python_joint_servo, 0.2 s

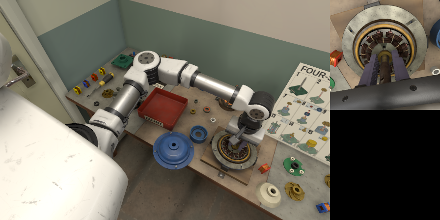R joints -13 98 90 104 81 89 91, 627 -310 877, 0 1 -100, 2 100 1, 26. Torso joints 574. Base. Camera 199 -266 1499, 54 34 -77, 53 -85 -1
arm.servo_j([-0.231, 1.719, 1.569, 1.810, 1.422, 1.550, 1.583])
arm.gripper.move(0.026)
torso.move(0.574)
base.move(0.000, 0.000, 0.000)

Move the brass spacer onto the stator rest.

arm.servo_j([-0.232, 1.725, 1.561, 1.808, 1.414, 1.556, 1.584])
arm.gripper.move(0.021)
